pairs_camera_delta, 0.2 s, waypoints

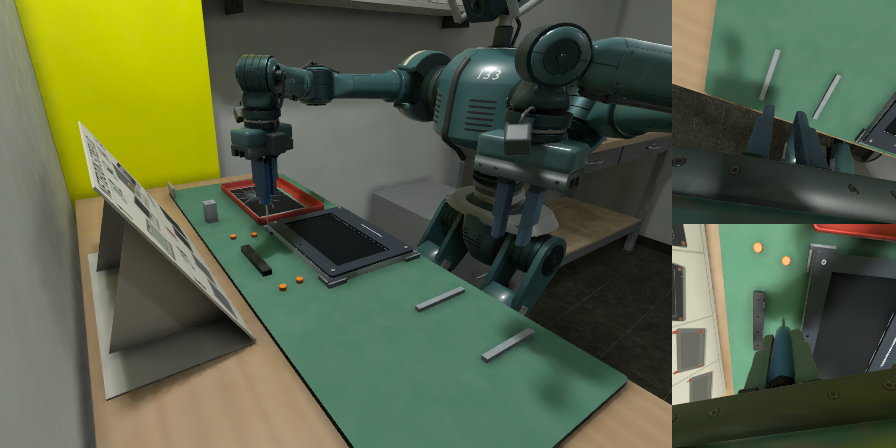R -135 -67 749, -1 91 41, 62 -31 72, 17. L 227 10 501, -2 91 41, -65 -32 68, 22. Base. Camera 392, 2 -91 -41

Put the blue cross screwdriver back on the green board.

R: position x=-60 y=-35 z=+50 rotation rx=+0.3 ry=-14.9 rz=-6.8 grip=-17 | L: position x=+0 y=+0 z=+0 | base forward=+0 left=+0 turn_left=+0.0
